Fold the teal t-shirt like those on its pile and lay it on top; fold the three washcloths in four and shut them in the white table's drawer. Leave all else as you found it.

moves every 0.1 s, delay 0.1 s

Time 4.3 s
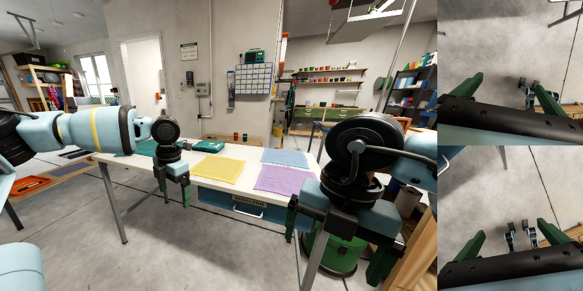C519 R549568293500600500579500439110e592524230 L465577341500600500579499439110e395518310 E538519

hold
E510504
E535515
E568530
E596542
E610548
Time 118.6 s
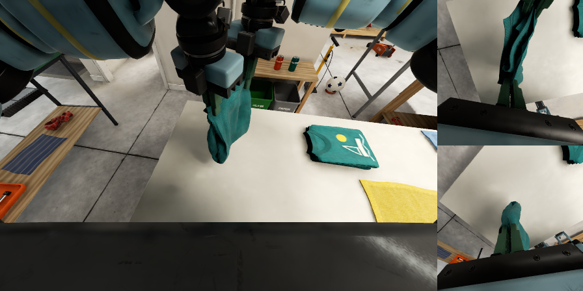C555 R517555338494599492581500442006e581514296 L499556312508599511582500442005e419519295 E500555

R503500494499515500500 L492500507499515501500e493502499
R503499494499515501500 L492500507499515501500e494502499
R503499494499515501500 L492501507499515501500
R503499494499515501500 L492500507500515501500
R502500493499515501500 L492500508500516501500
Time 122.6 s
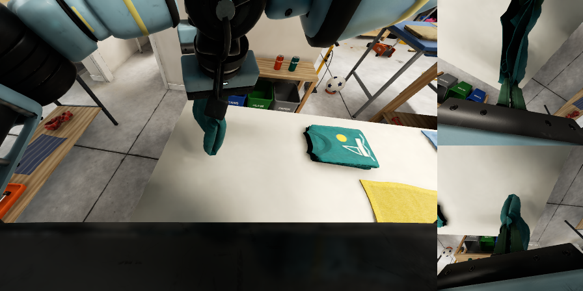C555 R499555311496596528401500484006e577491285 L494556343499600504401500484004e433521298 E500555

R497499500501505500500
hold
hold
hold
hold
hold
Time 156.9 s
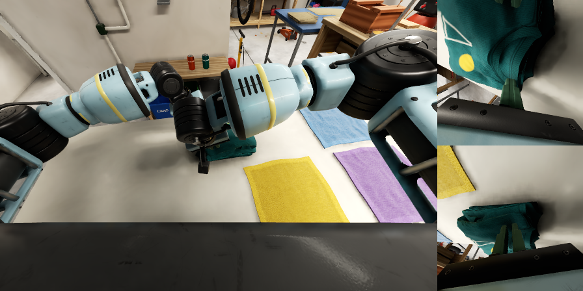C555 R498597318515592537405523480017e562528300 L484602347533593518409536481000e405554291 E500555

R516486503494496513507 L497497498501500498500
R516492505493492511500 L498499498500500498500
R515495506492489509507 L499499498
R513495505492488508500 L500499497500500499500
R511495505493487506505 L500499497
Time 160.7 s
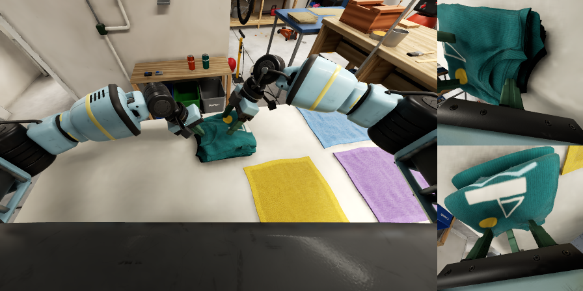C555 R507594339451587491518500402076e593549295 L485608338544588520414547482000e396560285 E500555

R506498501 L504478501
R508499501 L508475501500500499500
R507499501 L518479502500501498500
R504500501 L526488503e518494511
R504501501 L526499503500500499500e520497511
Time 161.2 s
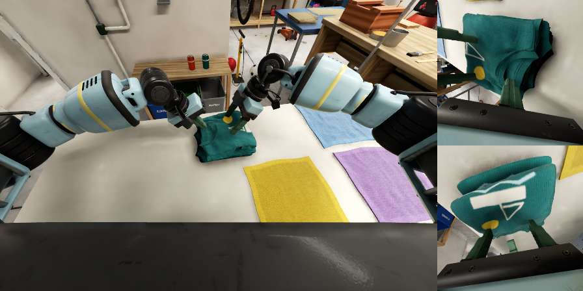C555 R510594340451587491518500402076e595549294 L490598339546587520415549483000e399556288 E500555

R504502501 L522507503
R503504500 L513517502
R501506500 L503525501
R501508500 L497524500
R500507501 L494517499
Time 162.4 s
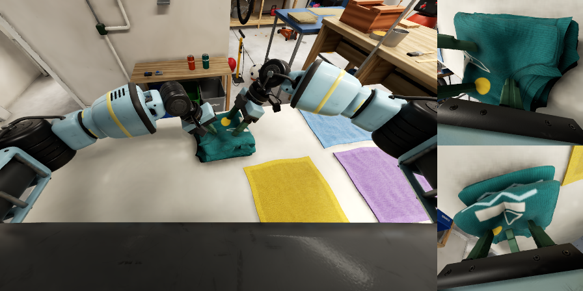C555 R512598340451587491518500402073e596551294 L497608340547586520415550483000e405561290 E500555

R500500500500500500503 L500501500
L500502500
L500503500
R500500500500500500497
hold
hold
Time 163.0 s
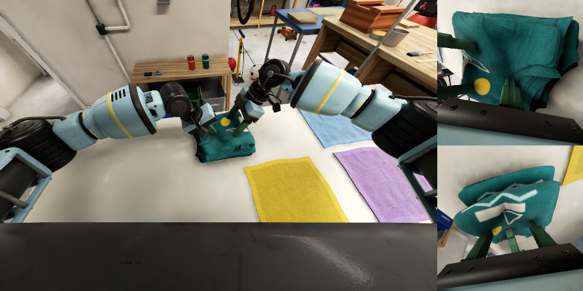C555 R512598340451587491518500402073e596551294 L497608340546586520415550483000e405561290 E500555

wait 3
R500500500500500500503 L500502501
L500503501
L500503500
R500500500500500500497
hold
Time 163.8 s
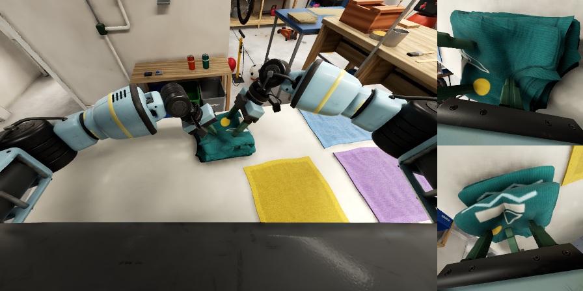C555 R512598340451587491518500402076e596551294 L497609340547586520415550483000e405561289 E500555

hold
hold
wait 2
R500501500500500500503
L500502500
R500500500500500500497 L500503500
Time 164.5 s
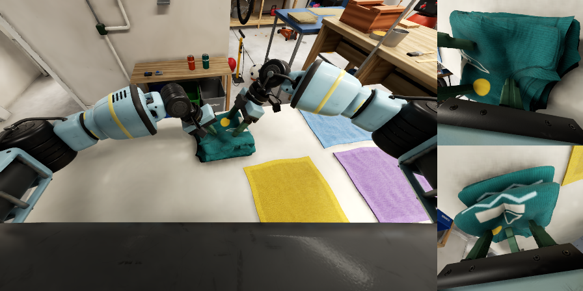C555 R512598340451587491518500402076e596551294 L497609340547586520415550483000e405561289 E500555

L500503500
hold
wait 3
R500500500500500500503
R500500500500500500503
hold
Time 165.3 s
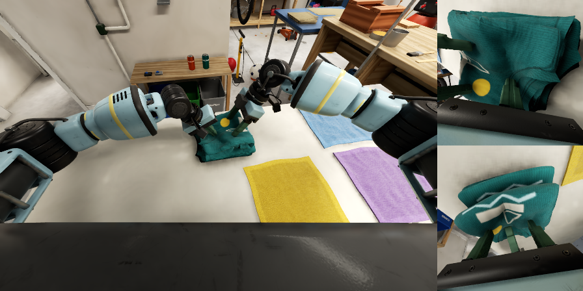C555 R512598340451587491518500402076e596551293 L497610340547586520415550483000e405562289 E500555

R500500501500500500497
R500501501
R501505500e501497500
R502509500e501500500
R504512501
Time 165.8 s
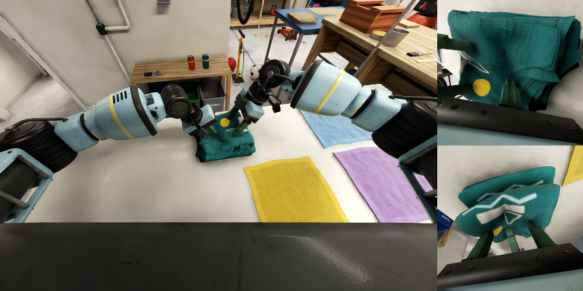C555 R512599340451587491518500402073e596550294 L497610340547586520415550483000e405562289 E500555

R507515501
R512512502500500500503
R515508503
R518505503
R519503503500500500497
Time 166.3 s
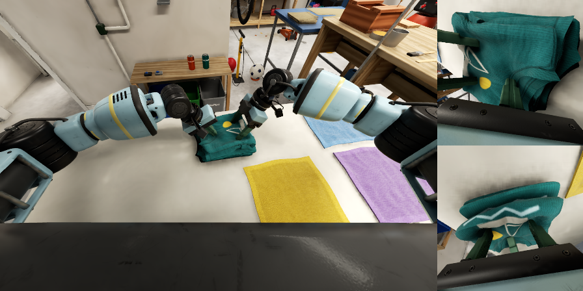C555 R517604341451586491518500402076e599553292 L498610340547586520415550483000e405562289 E500555

R519502504
R519501504
R518501504
R518499504
R516495503
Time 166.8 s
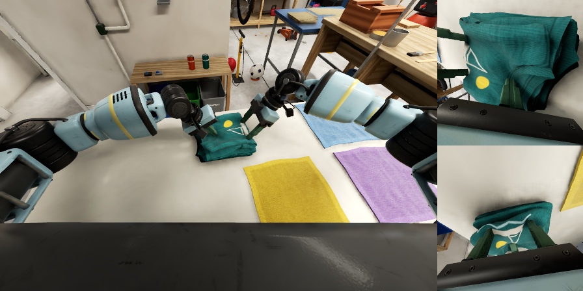C555 R527605343450586491518500402073e604553289 L497610340547586520415550483000e405562289 E500555

R515491503500500500503
R513487502500500500503
R511485502
R510485502
R509485502
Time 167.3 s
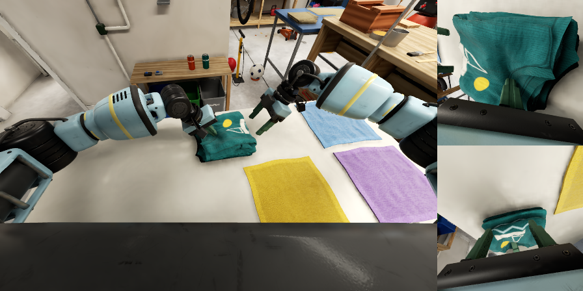C555 R535600344450586491518500402076e608551287 L497610340546586520415550483000e405562289 E500555

R508484502
R507483501
R506483501
R505483501
R503486501
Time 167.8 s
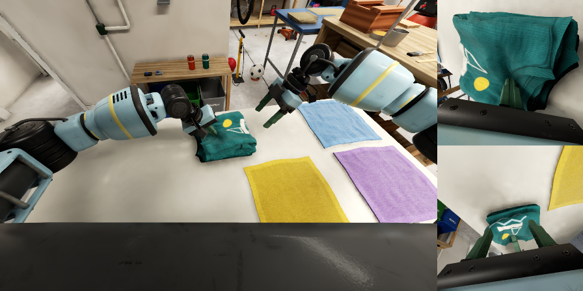C555 R539591345450586491518501402076e610547287 L497610340546586520415550483000e405562289 E500555

R501490501
hold
R500499500
hold
hold
L498495500
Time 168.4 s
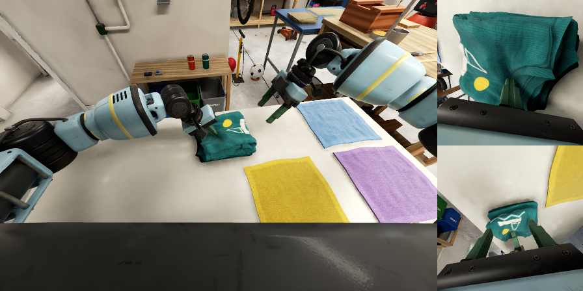C555 R540586345450586491518501402076e610545287 L497610340546586520415550483000e405562289 E500555

L496488500
L492481499500500502500
L489477498500500503500
L487475498499500503500
L484477499499500503500
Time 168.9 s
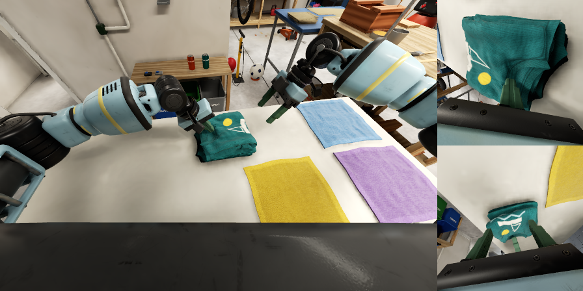C555 R540586345450586491518500402076e610545287 L494602339544587520414548483000e403558289 E500555

L481479501499500503500e490483498
L479481503499500504500
L477483505499500505500
L478485505499500504500
L481488505499500503500
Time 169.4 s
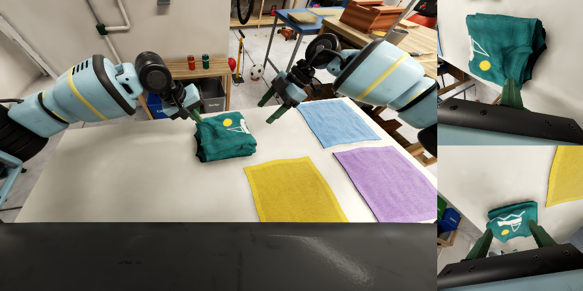C555 R540587346450586491518500402076e610545287 L483592340538591518411541482000e398550289 E500555

L486493504499500503500
L493497503
L498499501
hold
hold
R499500497500500498497 L497500497499497500500
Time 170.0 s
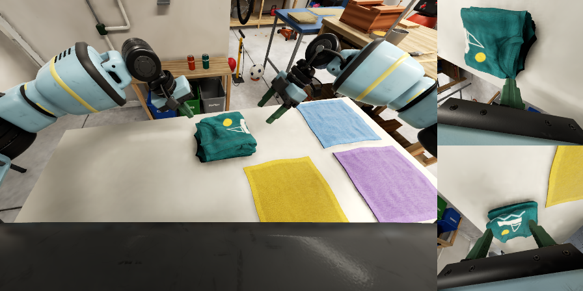C555 R540587346450586491518500402076e610545287 L477588342534592518409537481000e396547288 E500555

R498499493500501497500 L494500493497493501510
R497498488500502495496 L490499489495489501507
R497499485501502494492 L488498486494486501508
R497499484501502494500 L487498485494485501500
R497498484501502494496 L486498484494485502503
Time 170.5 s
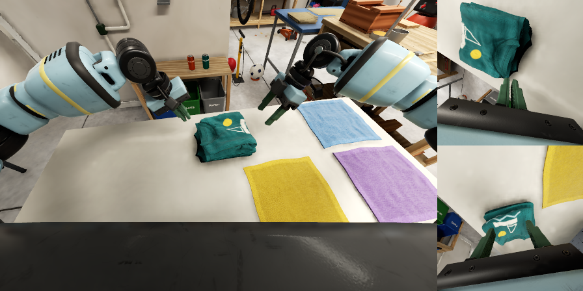C555 R539586341456590493516500401065e612543286 L473588338531594517413535465007e392546286 E500555

R497498484501502494500e504490498 L486498485494485502500
R497498484501502494496 L487498485494484502504e492493495
R497498484501502494500 L487498485495484502500
R497498484501502493495 L487497485495485502500
R497499484501502493500 L486499485495485502500
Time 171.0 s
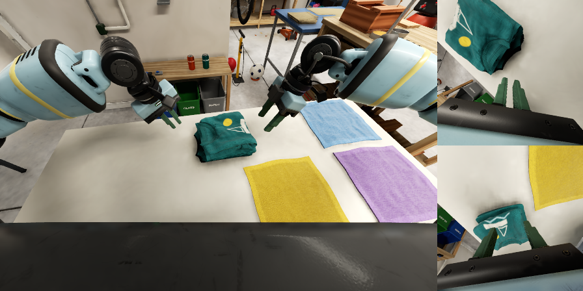C555 R537585332467594497512501401057e614539284 L466586329523596515427527438013e387544282 E500555

R496498485501502494496 L486498485496484502505
R496498484501502494500 L487498485496484502500
R497498484501502494496 L487498485496484502503
R497498484501502494500 L487498485496484503500
R496498484502502494496 L487498485496485503500
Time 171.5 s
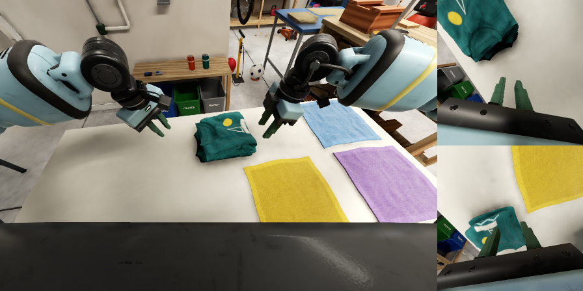C555 R536584323478598500508502400044e614536284 L458585321515598512448519416021e382543278 E500555

R496499484502502494500 L486499485496485502500
R497499484501502494496 L486499485497484502505
R497498484501502494500 L487499486497484503500
R496498484502502494496 L487498486497484503503e493493493
R497498484502502494500 L487498485498484503500
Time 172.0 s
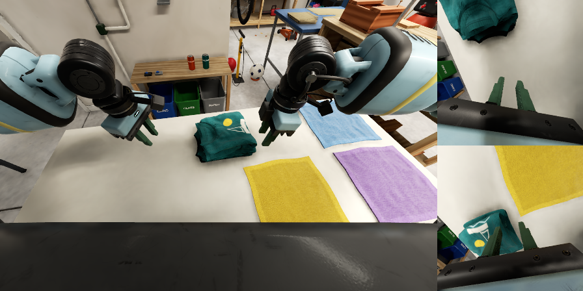C555 R534583314490599504504504400036e612532286 L451584313507599510475511404026e378541274 E500555

R497498485501502494500 L487499485498485503500
R497499488501502495500 L490499488498487502500
R498499491501501497500 L493499492499491502500
L496500496500496501500
R500500499500500499497
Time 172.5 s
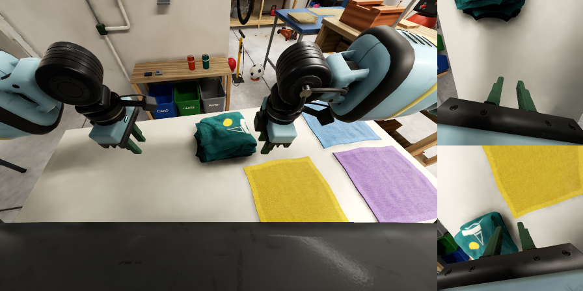C555 R532583307499600507501507400032e608530288 L445584306500600507500507400029e375539271 E500555

R500500500500500500497 L500500500
hold
hold
hold
hold
B499497501
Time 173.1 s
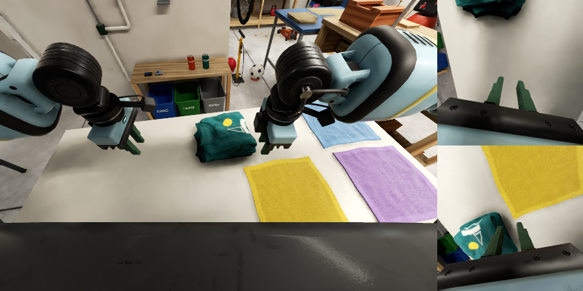C555 R532582307500600507501507400029e608530288 L445584306500600507501507400029e374539270 E500555

B497493502
B496490503
B495487503
B494484504
B493481505
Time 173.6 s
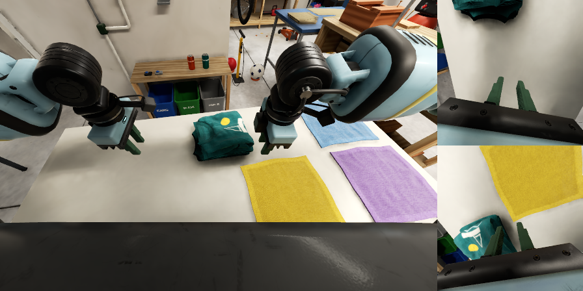C555 R532582307500600507501507400029e608530288 L445584306500600507501507400029e374539270 E500555

B492478506
B491475506
B490472507
B489470508
B488469509
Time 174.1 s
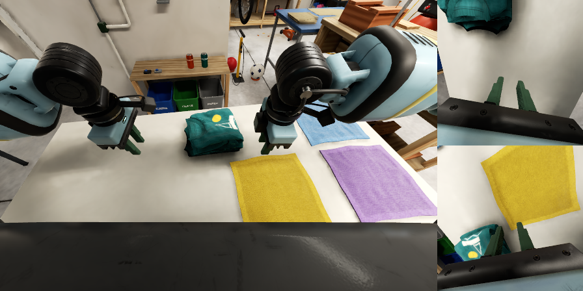C555 R532582307500600507501507400029e608530288 L445584306500600507501507400029e374539270 E500555

B488467509
B487465509
B487464509
B487463510
B486462510
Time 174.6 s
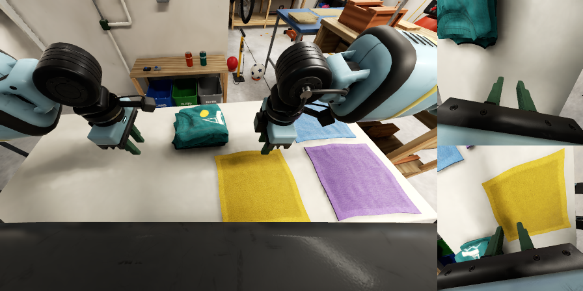C555 R532582307500600507501507400029e608530288 L445584306500600507501507400029e374539270 E500555

B486461510
B486461510
B486462510
B486462510
B486463510
